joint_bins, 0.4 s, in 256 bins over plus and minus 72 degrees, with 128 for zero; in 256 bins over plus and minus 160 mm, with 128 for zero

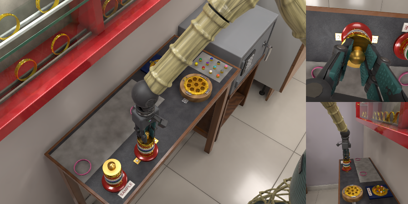R joints 136 3 29 102 -33 -43 76, 720 7 134, 1 1 -100, 51 86 1, 25. Torso joints 594. Base. Camera 480 608 1193, 20 -56 -80, -94 -34 0

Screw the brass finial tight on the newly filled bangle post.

135 114 114 128 159 136 188 37 128 128 128 128
